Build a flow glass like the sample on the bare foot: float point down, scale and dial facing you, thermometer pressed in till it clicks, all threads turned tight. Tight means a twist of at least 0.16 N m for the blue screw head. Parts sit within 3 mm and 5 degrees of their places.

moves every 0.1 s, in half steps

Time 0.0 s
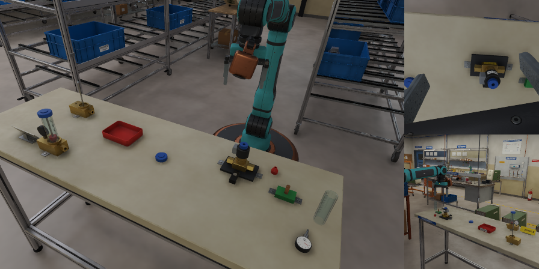C534 R540586454500600500599500484110

R500498502
B502496500
B508486500
B516472500
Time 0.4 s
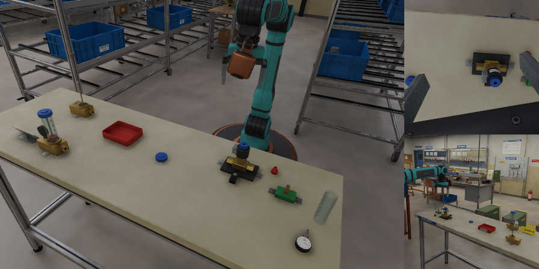C534 R536585453500600500599500484110

B523460500
B528452500
B530449500
B528450499
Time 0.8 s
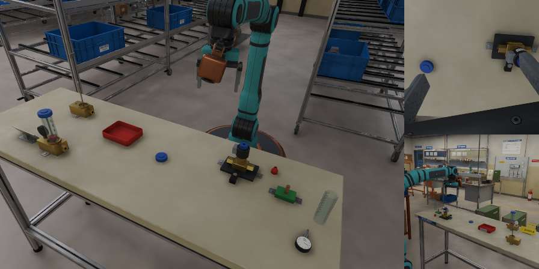C534 R514586444500600500599500484110

B524457499
B519467500
B512481500
hold
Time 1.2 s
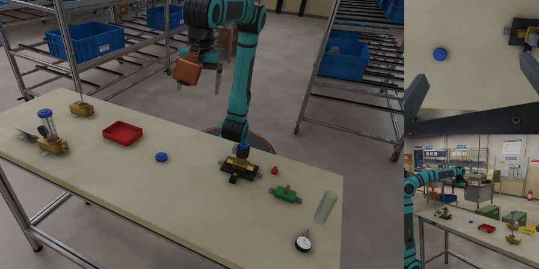C534 R501586439500600500599500484110

hold
hold
hold
hold
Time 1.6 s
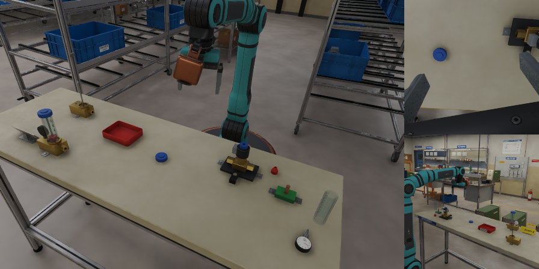C534 R502586440500600500599500484110

R502498501
hold
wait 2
R512504499500502500500
R527510493500504500460
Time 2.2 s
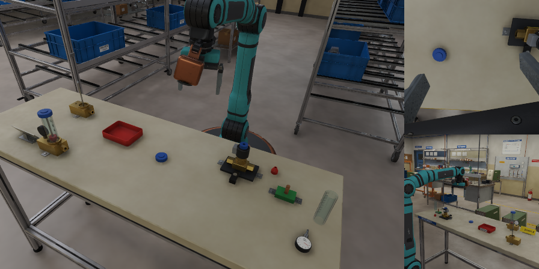C534 R503586439500600500599500484110

R556522484500508500460
R582534475500512500460
R612546468500516500465
R632554461498520500500
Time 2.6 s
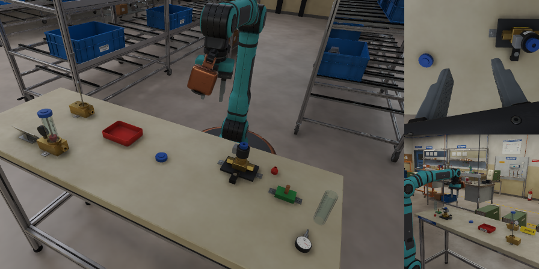C534 R515592435500600500597500477048

R644558458498522500500
R649560455498524500500
R651562454500524498500
R651562454500524498500
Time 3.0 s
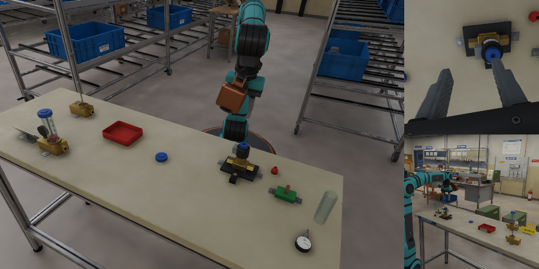C534 R538601428499600500594501465048

R651564454500522498500
R648564455501522498500
R636574460511522493500
R621588466521524486500
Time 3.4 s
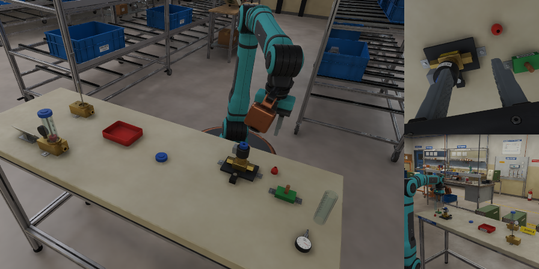C534 R561612421500600503589501454048

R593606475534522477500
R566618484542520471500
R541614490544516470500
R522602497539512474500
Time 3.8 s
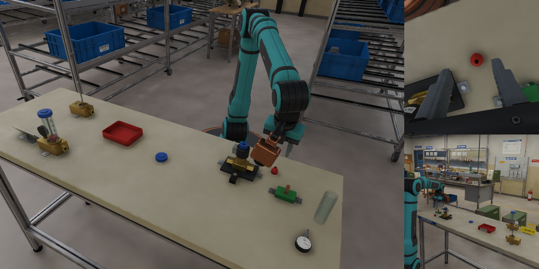C534 R572630418515596523584500445048

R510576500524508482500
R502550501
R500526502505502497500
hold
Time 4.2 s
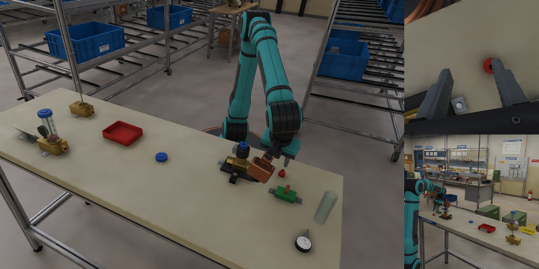C534 R573639418521593531582500443048

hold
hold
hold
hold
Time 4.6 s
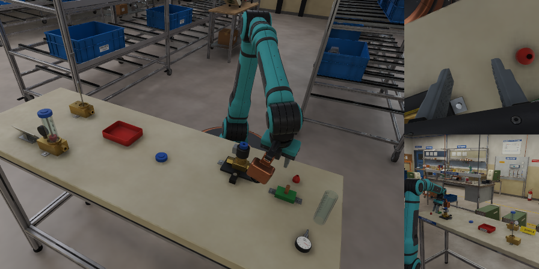C534 R573639418521593531582500443048

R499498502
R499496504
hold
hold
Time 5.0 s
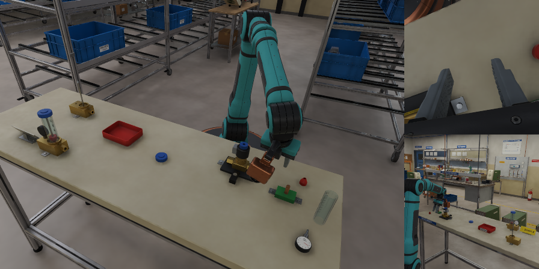C534 R573639418521593531582500443048

hold
hold
R502486500494492501500
R505470497489482505500
R513442493478462512500
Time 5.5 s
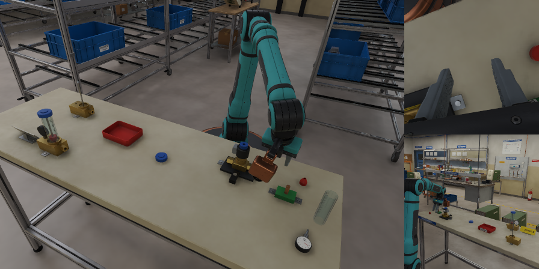C534 R573636418518594529585500447048

R519418487467444516500
R534398479457426517500
R548390470454412514500
R566408459460404506500
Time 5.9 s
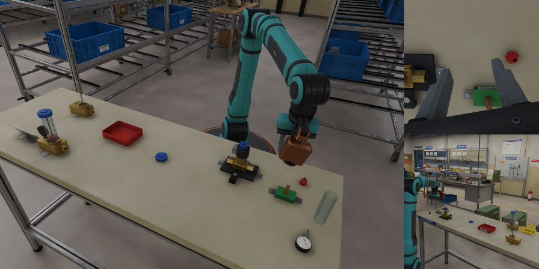C534 R577624415504599514598499478048

R579438452476400502500
R579488452499400502500
R570532458520402507500
R550574471537410516500
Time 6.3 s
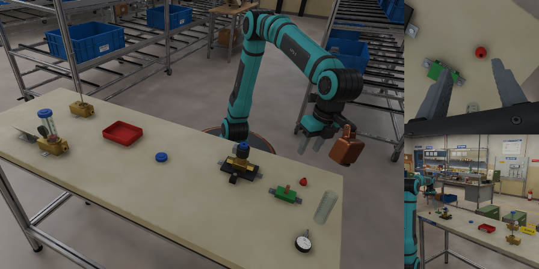C534 R590620407494599510592502538048

R531596482545420522500
R513600495541438523500
R504590499532456519500
R499566502518474514500
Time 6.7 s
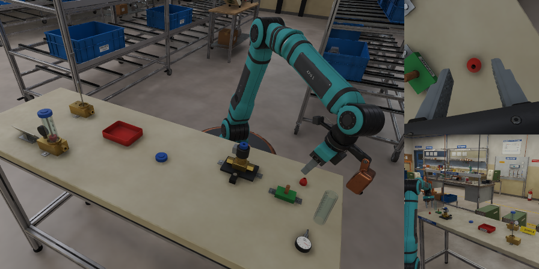C534 R593635405477594525574500567048

R499544502
R499522502
hold
R499502502
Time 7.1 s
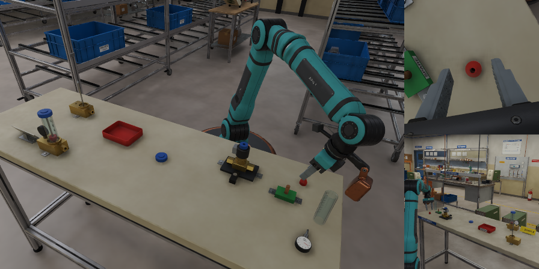C534 R593639405473593526571501570048

hold
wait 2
R499508502
R499520502
R499536502
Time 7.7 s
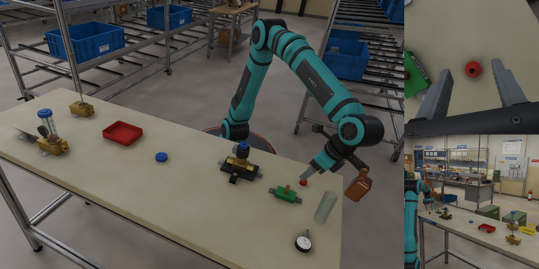C534 R593641405474593526572501570048

R498546500
R498540500
R499530502
hold
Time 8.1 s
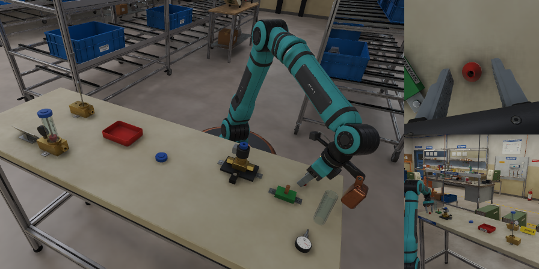C534 R593648405473593527572500570048

hold
hold
R498498500500500500494
hold
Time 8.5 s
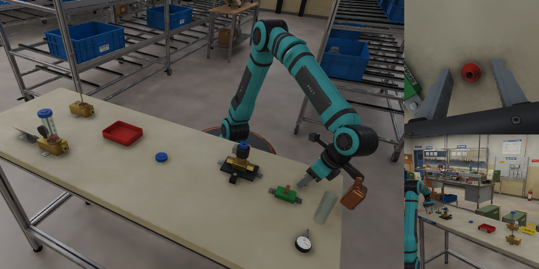C534 R593649405474593526572501570047

hold
R499496502500500500494
hold
R499496502500500500494
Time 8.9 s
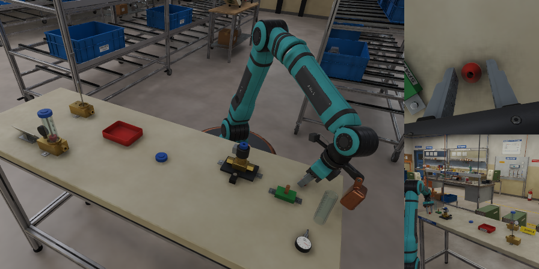C534 R593649405473593527572501570036

hold
R499498502500500498494
hold
R499498502500500500494
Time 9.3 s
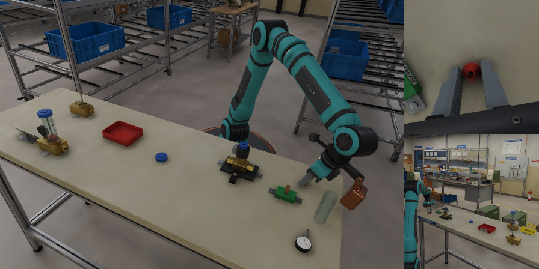C534 R593649405474593527572500570024

hold
R500498502500500500494
hold
hold
hold
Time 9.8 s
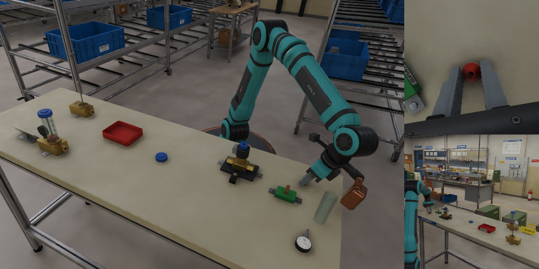C534 R593649405474593527572500570023

R498490500494500493500
R498484500486500485500
R499478502470500470500
R499476502454500456500
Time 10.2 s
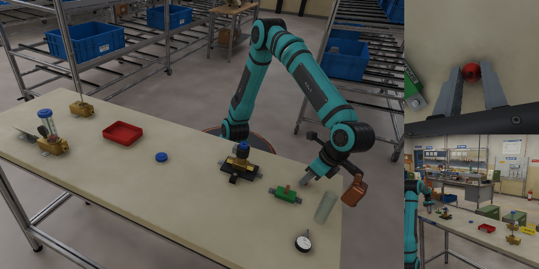C534 R593647405480596521572500570023

R499482502441500445500
R498488500432500434500
R500494500427500430500
R500496500425500430500
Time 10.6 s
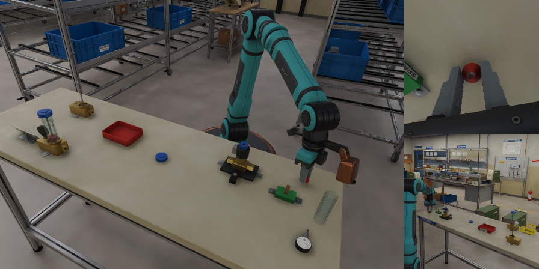C534 R594646405512599490571499571023

R498496500430502435500
R496496501436502442500
R494498501444502448500
R494502500449502453500
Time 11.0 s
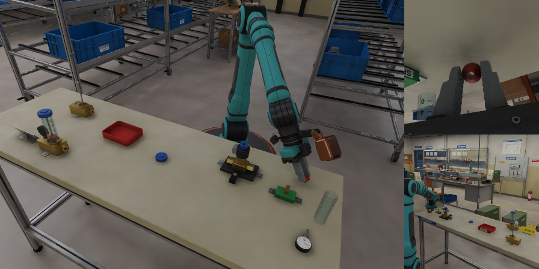C534 R594645405543580458570499571023

R494506500457504461500
R494508500470504472500
R494508501
R496504501492502494500
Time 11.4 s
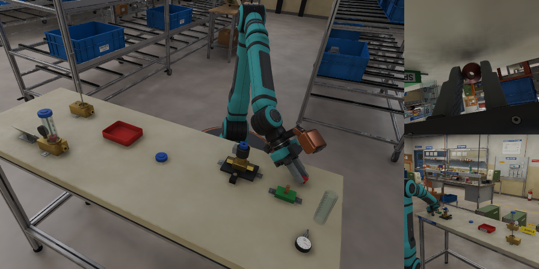C534 R593647405555562444571500570023

R499500502
R500498502498500499500
hold
hold
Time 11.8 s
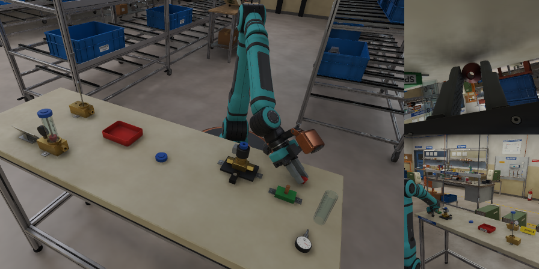C534 R593647405556560443572500570023

hold
R498498500500500500510
R498498500500500500509
hold
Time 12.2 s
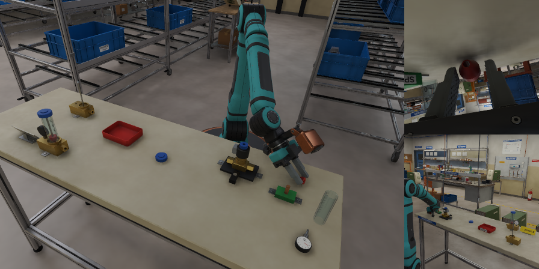C534 R593647405556560443572500570032

R500496502
hold
hold
hold
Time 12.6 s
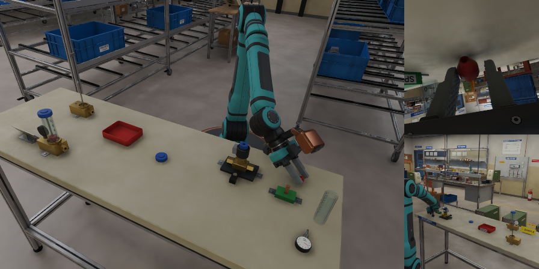C534 R593647405556560443572500570032

R500498502508500508500
R500500502516500517500
R499500502530500528500
R499500502538500536500
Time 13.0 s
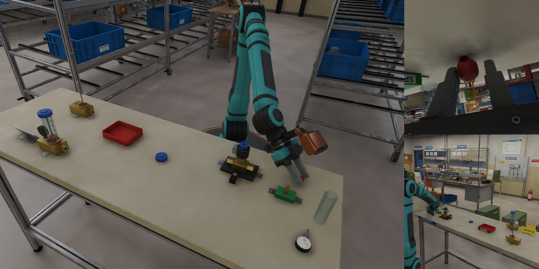C534 R593647405552568447571500570032

R497500503546500542500
R495502503552502551500
R493502504560502557500
R490504502563502565500
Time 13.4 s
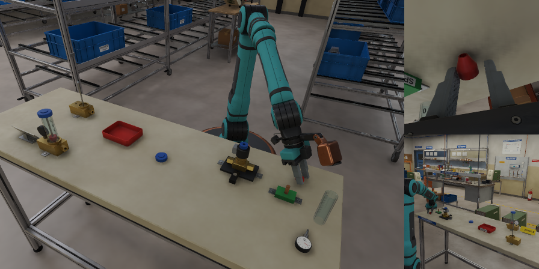C534 R593648405532589469571499570032

R488504503566504566500
R490504502556504558500
R493500504544502545494
R497498503527500526500
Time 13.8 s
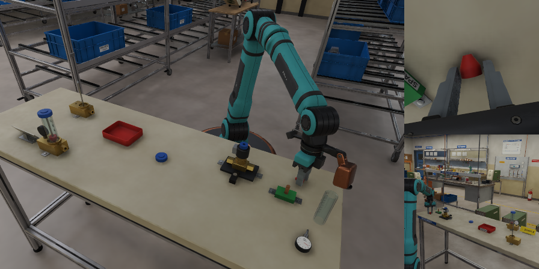C534 R592649405501600498573500569026

R497498503516500513494
hold
R499498502502500501494
hold
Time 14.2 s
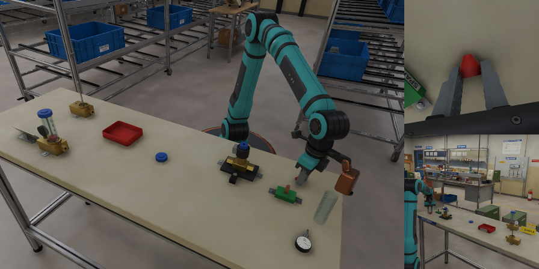C534 R592649405495600505573500569023

R499498502500500500494
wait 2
R499488502
R495476505
R483456516500502500500
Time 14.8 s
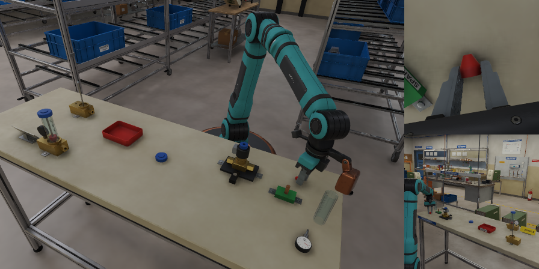C534 R592648406495600505573500569023

R466442531498504499500
R439432552498508499500
R413430573498512499500
R391432591498516499500
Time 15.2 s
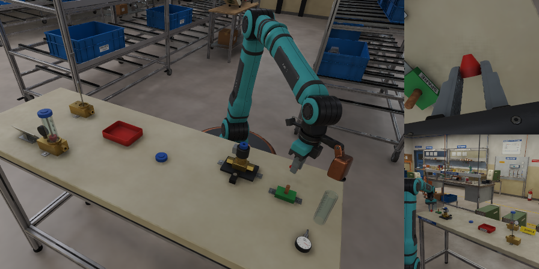C534 R584639412496600504575500566023

R377434601498518499500
R370436607498518499500
R368438609498518499500
R368440609498518500500
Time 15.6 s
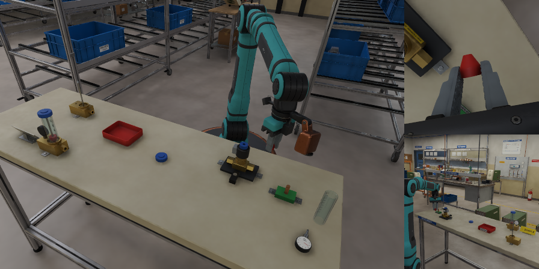C534 R564629427498600503581500559023

R368442609498518500500
R364448606498520500500
R361456605498520500500
R356468600498520500500
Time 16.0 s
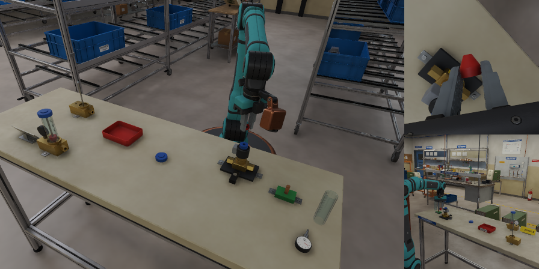C534 R543621444500600501587500550023

R351480597498520500500
R348488593498520500500
R346492594498520500500
R346494594498520500500
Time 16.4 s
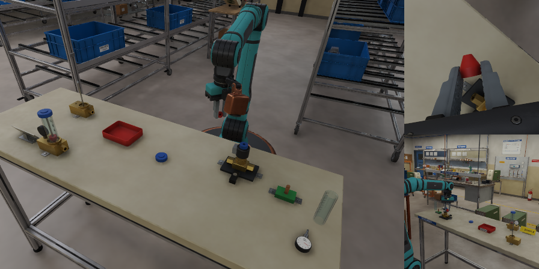C534 R520619458501600500592499540023

R346494592498520500500
R346494592498520500500
R344494592496520501500
R344494592497518503500
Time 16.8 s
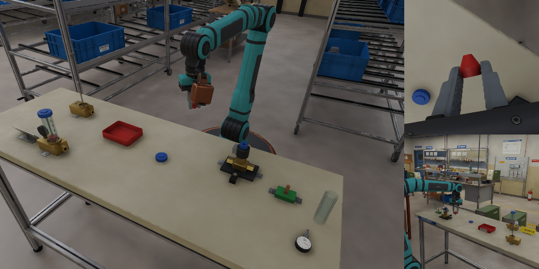C534 R496618472502600498595499530023

R343494590499518502500
R342490587499520502500
R339486583498520500500
R336480578498520500500
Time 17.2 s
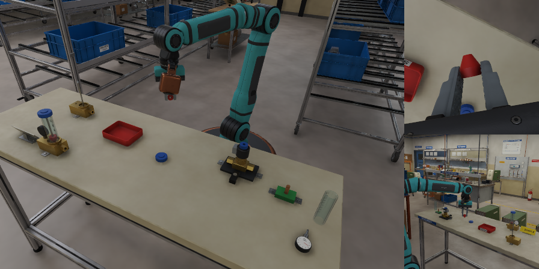C534 R472617485502600495598499520023

R335476574498520500500
R334472570499520502500
R334472568499520502500
R333470566499520502500
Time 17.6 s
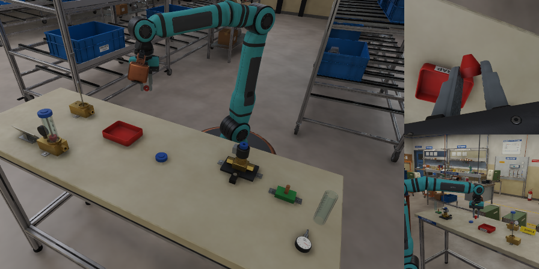C534 R446613496501600493600499509023

R335470566498518500500
R344472561498518500500
R360476558499516502500
R390480546499512502500
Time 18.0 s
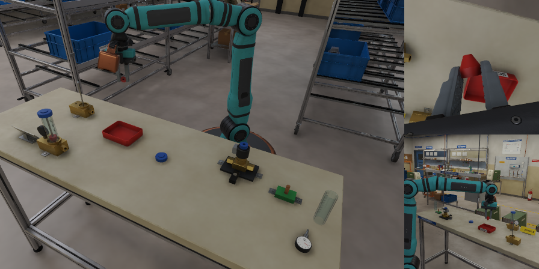C534 R421609505501600492600499499023

R419484532499508502500
R453490520
hold
hold
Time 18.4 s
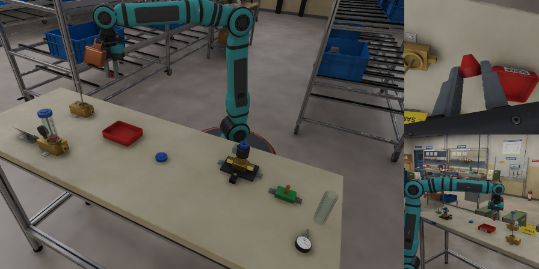C534 R411607509500600491600500496023

hold
R500498502500502500500
hold
hold
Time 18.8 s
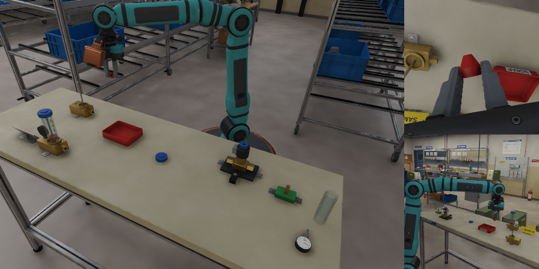C534 R411607509500600491600500495023

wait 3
R504496501
R506496500
hold
hold
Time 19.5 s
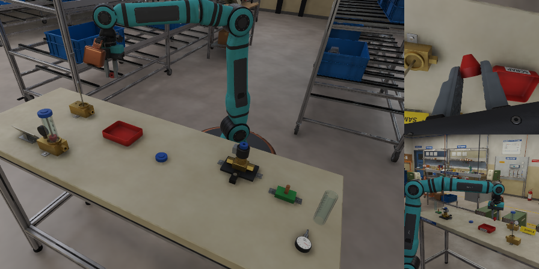C534 R411607509500600491600500495023

hold
hold
R492494500490502500500
R477490498478506503500
R451482496458514504500
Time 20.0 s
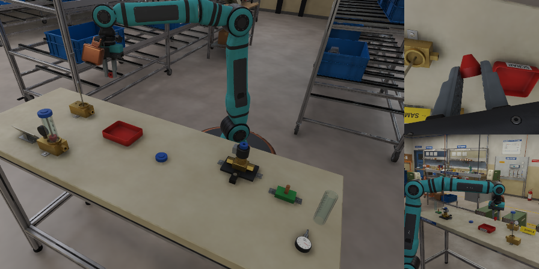C534 R409606509499599485600500493023

R426476494438522507500
R404470489418528512500
R387464487406534519500
R381460486401536525500
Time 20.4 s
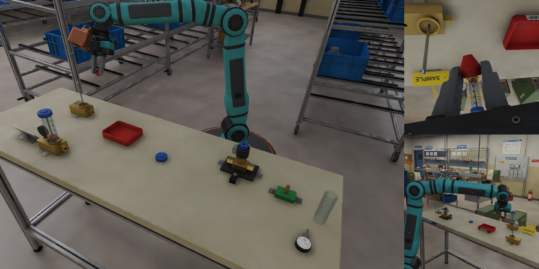C534 R394602506489584447598499479023

R381462486404536528500
R395476485418530527500
R416492484438524524500
R444506483461516516500
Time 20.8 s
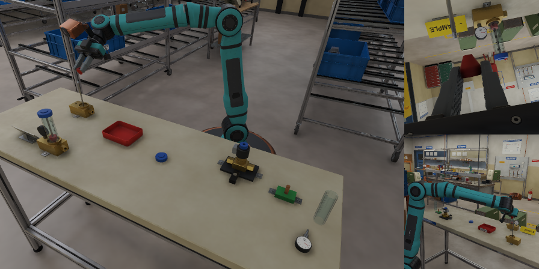C534 R378599503470552420594500465023

R470510487478510510500
R487508491
hold
hold
